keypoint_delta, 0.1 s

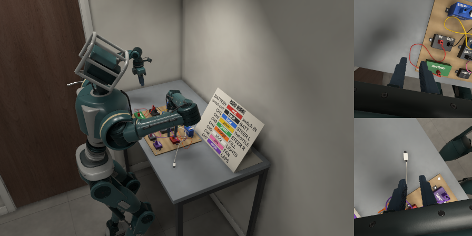R -32 962 1230, -7 92 -40, -99 -10 -6, 25. L -236 906 1714, 7 100 4, 43 0 -90, 25. Base. Camera 1109, 0 57 82, 100 1 0

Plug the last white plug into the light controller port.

R507558487510469448509474453 L500500500
